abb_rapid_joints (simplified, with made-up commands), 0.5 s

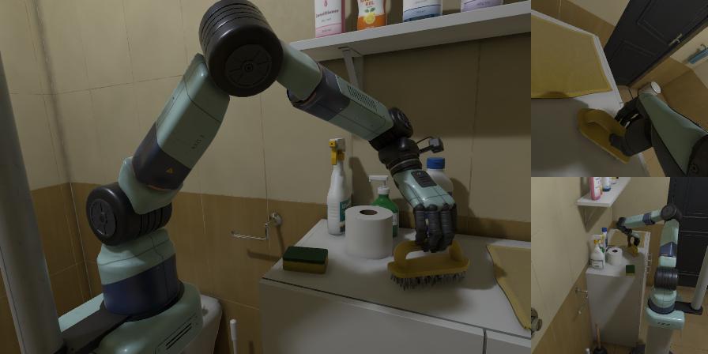R joints -90 -47 -123 88 104 -84 -62, 271 -521 890, 0 0 -100, -70 -71 0, 21, tips 16 28 124, 21 64 125, 4 63 126, -12 61 122, -28 60 109. Camera -369 -526 1148, 85 48 -20, 48 -88 -6
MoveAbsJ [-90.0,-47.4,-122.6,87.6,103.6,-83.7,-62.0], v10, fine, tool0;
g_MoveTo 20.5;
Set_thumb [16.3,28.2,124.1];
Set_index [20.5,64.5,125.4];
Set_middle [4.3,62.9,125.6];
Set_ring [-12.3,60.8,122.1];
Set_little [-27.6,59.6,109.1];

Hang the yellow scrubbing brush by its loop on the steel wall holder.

MoveAbsJ [-89.1,-45.3,-120.6,85.9,105.2,-86.0,-64.8], v80, fine, tool0;
g_MoveTo 5.6;
Set_thumb [15.3,49.2,117.0];
Set_index [20.1,51.6,121.4];
Set_middle [4.6,56.6,123.3];
Set_ring [-11.9,57.4,121.1];
Set_little [-27.7,59.5,109.1];
